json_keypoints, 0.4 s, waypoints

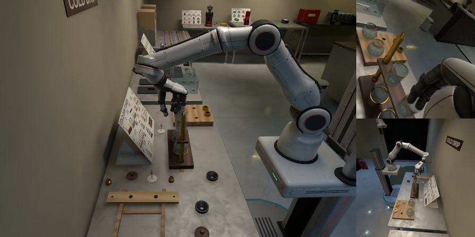R 585 -231 304, 0 -1 -100, -77 -64 0, 29, tips 21 41 177, 34 91 178, 9 91 178, -14 57 94, -30 55 85. Base. Camera 618 702 840, -7 -85 -53, -100 6 3
{"arm": {"points": [585.3, -230.7, 423.9, 603.8, -215.7, 303.8, 566.4, -247.1, 304.0], "thumb": [21.3, 41.1, 176.5], "index": [33.9, 91.4, 178.1], "middle": [8.8, 90.9, 178.2], "ring": [-13.9, 56.7, 93.5], "little": [-30.1, 55.1, 84.8]}, "base": [0.0, 0.0, 0.000]}

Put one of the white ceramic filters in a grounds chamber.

{"arm": {"points": [642.0, -184.6, 369.4, 655.5, -174.2, 249.5, 629.6, -196.0, 249.4], "thumb": [22.8, 53.9, 173.4], "index": [32.3, 84.0, 176.5], "middle": [8.8, 83.7, 176.0], "ring": [-13.8, 58.4, 88.8], "little": [-29.4, 55.9, 80.0]}}
